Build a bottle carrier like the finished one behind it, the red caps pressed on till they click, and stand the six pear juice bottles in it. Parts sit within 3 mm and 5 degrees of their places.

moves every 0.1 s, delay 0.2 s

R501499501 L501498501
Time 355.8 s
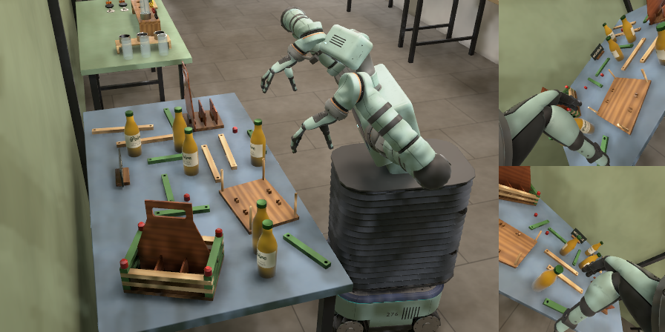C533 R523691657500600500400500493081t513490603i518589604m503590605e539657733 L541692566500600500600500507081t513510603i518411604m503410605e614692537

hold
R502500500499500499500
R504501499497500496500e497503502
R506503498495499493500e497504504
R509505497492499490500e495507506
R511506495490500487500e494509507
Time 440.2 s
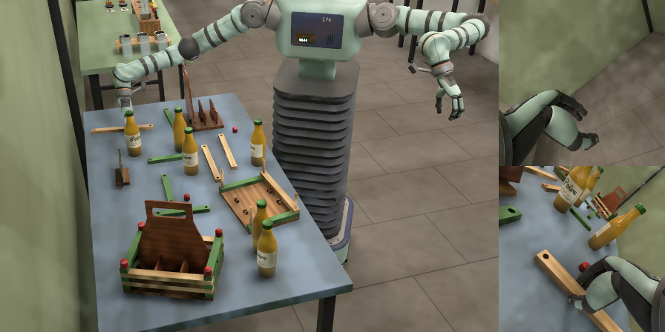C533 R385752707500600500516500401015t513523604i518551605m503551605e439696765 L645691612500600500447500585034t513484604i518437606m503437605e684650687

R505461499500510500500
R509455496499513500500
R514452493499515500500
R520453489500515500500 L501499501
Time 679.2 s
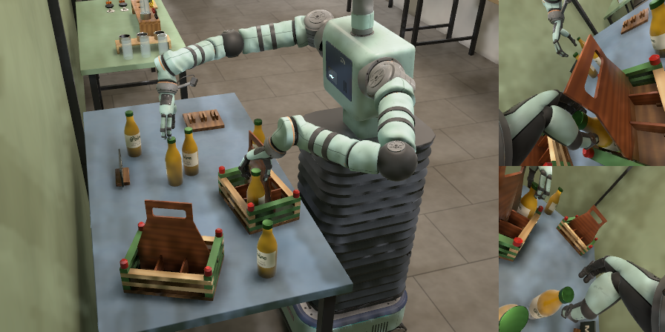C533 R437707618500600500489500401054t512506605i518572605m503572605e483666698 L503716567499600502594502466033t513483605i517436605m503438605e582667510

L500498501499500500500t500495500i500505500m500504500
Lt501494498i500503499m500501499
L501498501t501486495i500509497m500504498
L501494501t502482494i500512496m500505498
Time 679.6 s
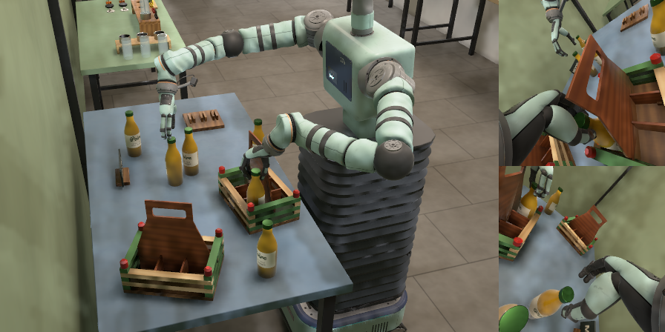C533 R437707618500600500489500401054t512506605i518572605m503572605e483666698 L502715567499600500594501466020t513477605i518444606m503445606e580667511

L501490501t501485495i499510497
Lt501485495i499511496m500505498
L501495501t502483495i499513496m501507498
L501496501t502484495
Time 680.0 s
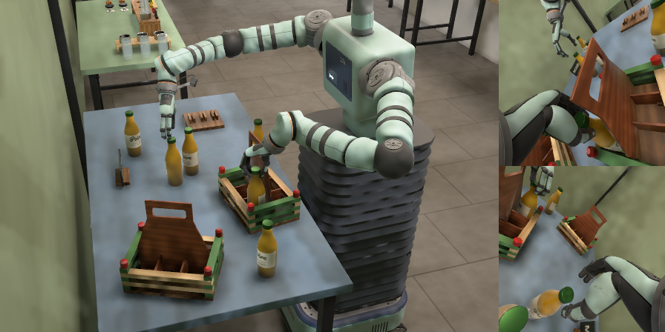C533 R437707618500600500489500401054t512506605i518572605m503572605e483666698 L502714567499600500594501466017t513475604i518445605m503446605e580666511

Li499512496
Lt503484495m500505498
hold
hold
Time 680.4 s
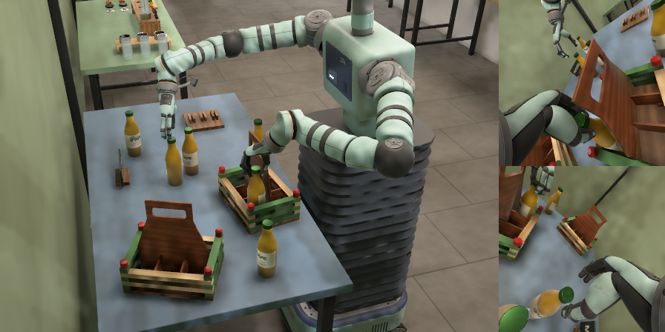C533 R437707618500600500489500401054t512506605i518572605m503572605e483666698 L503713567499600500594501466017t513475604i518446605m504446605e580666511

hold
Lt501484495
Lt500484495
hold
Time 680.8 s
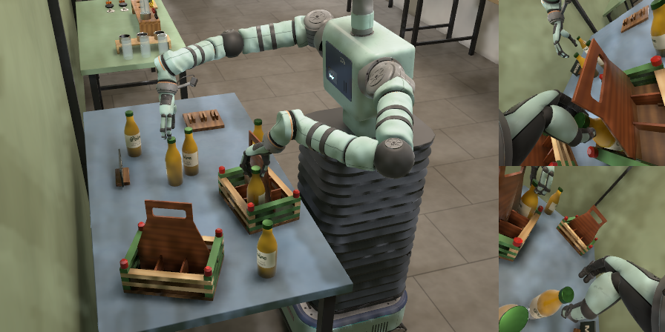C533 R437707618500600500489500401054t512506605i518572605m503572605e483666698 L502713567499600500594501466017t514476604i517446605m503447605e580666511

hold
hold
hold
L501486501
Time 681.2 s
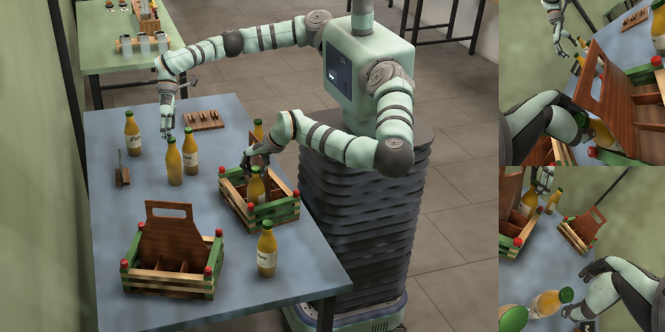C533 R437707618500600500489500401054t512506605i518572605m503572605e483666698 L502713567499600500594501466017t512476604i517446605m503447605e580666511

L501476501
L501473502
L501472502
L501472501
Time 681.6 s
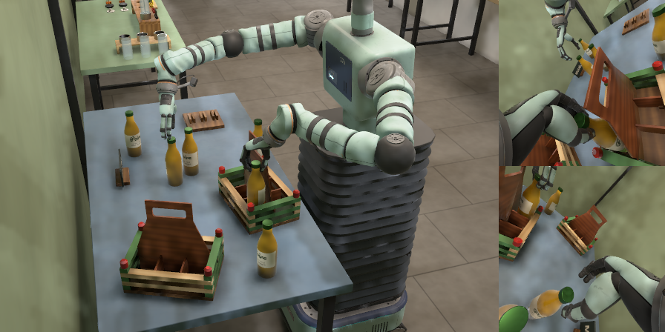C533 R437707618500600500489500401054t512506605i518572605m503572605e483666698 L503706567499600500594501466017t512476604i517446605m503447605e580661510

L501475501
L501484501
L501493501
hold
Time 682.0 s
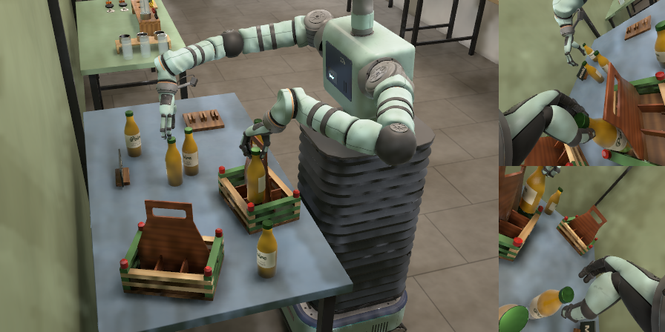C533 R437707618500600500489500401054t512506605i518572605m503572605e483666698 L503697567499600500594501466017t512476604i517446605m503447605e580656510

hold
hold
hold
hold
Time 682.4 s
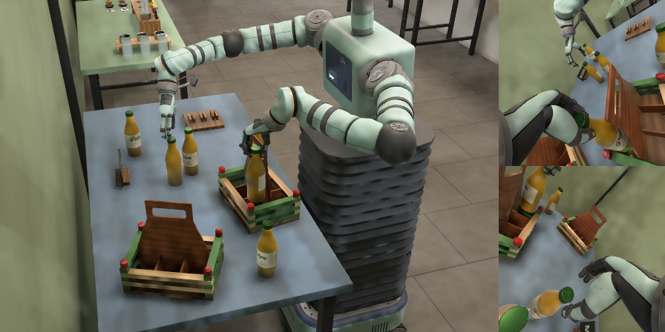C533 R437707618500600500489500401054t512506605i518572605m503572605e483666698 L503697567499600500594501466017t512476604i517446605m503447605e580655510

L501503502
L502509502
L503516501
L504520501499500501500
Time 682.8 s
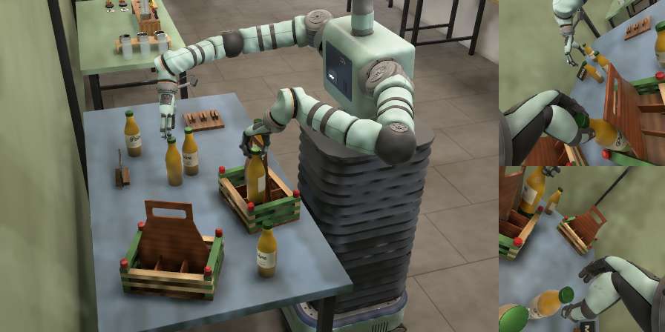C533 R437707618500600500489500401054t512506605i518572605m503572605e483666698 L503698567499600500594501466017t512476604i517446605m503447605e580656510

L503520502
L502519502
L502516501
L502513501
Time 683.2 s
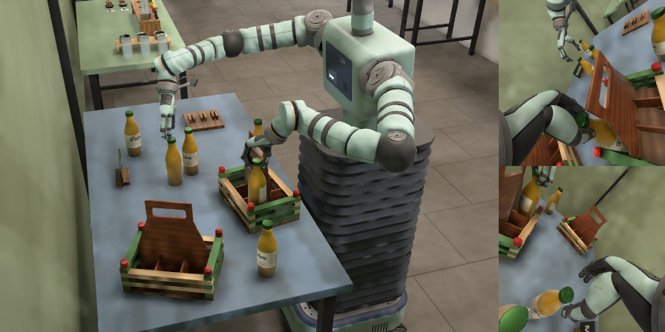C533 R437707618500600500489500401054t512506605i518572605m503572605e483666698 L503708567499600499594501466017t512476604i517446605m503447605e581661510

L501509501
L501505502
L501502502
L501500501
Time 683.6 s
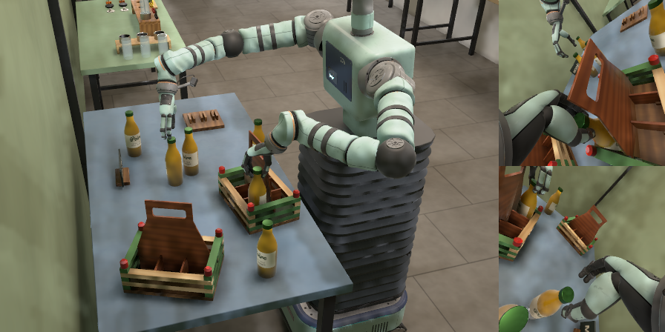C533 R437707618500600500489500401054t512506605i518572605m503572605e483666698 L504714567499600499594501466017t512476604i517446605m503447605e581666510

L501500501
L501501501
hold
hold
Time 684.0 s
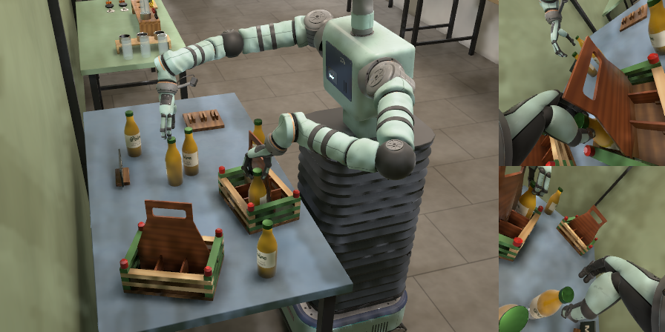C533 R437707618500600500489500401054t512506605i518572605m503572605e483666698 L504715568498600499594501466017t512476604i517446605m503447605e581667511

hold
L500501500t502488497i500509498m500504499
L501502500t501496499i500503499m500501499
Lt500501500i500499500m500499500
Lm500498500
Lt500502500i500498500m500498500
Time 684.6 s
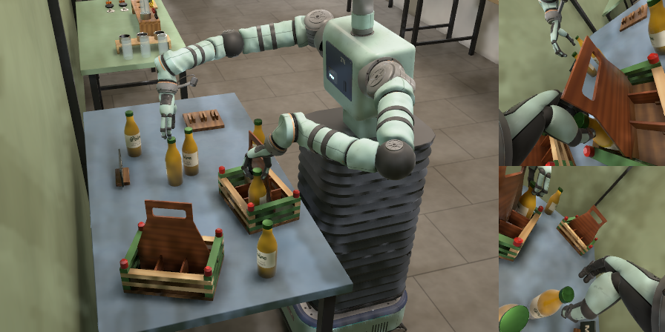C533 R437707618500600500489500401054t512506605i518572605m503572605e483666698 L504716568498600499594501466017t513476604i518445605m503447605e581667511

Lt500502500i500498500m500497500
Lt500506500i500494500m500494500
Lt500507500i500491500m500492500
Li500493500
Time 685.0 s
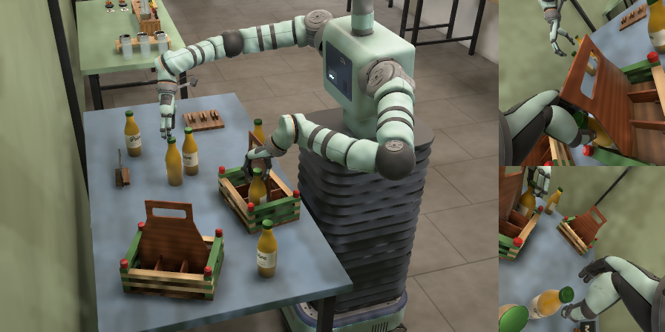C533 R437707618500600500489500401054t512506605i518572605m503572605e483666698 L504716567499600499594501466022t513478604i518443605m503444605e581667511

Li500498500
R501500501t500503500i500496500m500497500 L500497501
R501506501t500508500i500491500m500492500 L500489501
R502513502500501499500t500512500i500487500m500488500 L501481501
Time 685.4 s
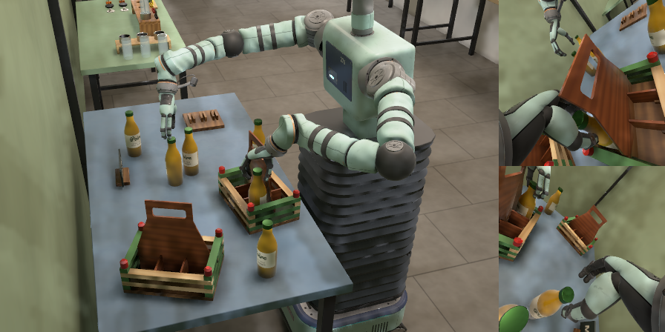C533 R437707618500600500489500401054t512506605i518572605m503572605e483666698 L504716567499600499594501466036t512485604i518435605m503437605e581667511

R502519502t500511500i500488500m500488500 L501478501
R501521501500500500500t500511500i500488500m500488500 L501480502
R501516501t500510500i500496500m500496500 L501488501
R501509501t500504500i500498500m500495500 L501495500
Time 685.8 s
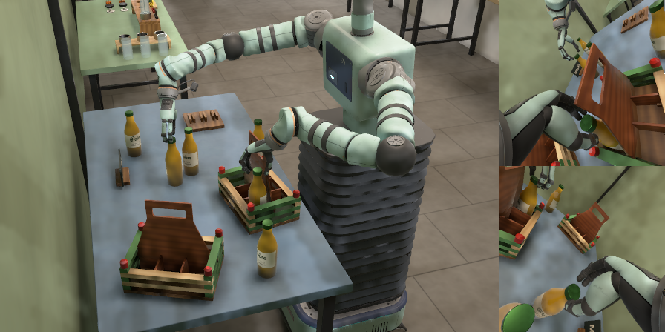C533 R437713618501600500488500401033t512516605i518561605m503562605e484669698 L503710567498600499594501466036t512485604i518436605m503436605e581663510

Rt500502500i500502500m500497500
R501500501t501508497i500492498m500497499
Rt502518494i499487496m500495498
Rt502522491i499484495m501494497
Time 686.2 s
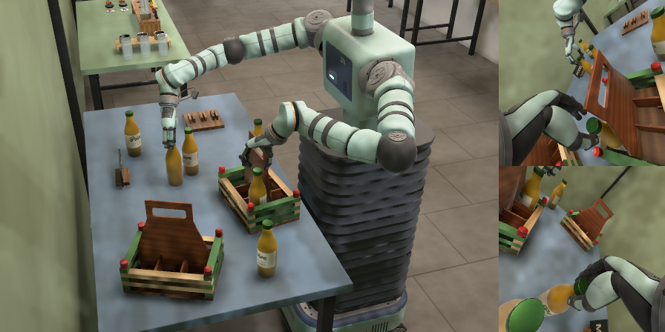C533 R437718618501600500488500401021t512522605i518557605m503555605e485672697 L504707567499600499594501466036t512485604i518436605m503436605e581661510

Rt502520493i499486496
Rt502517494i499487496m501495498
Rt502516495
R501498501t502516495
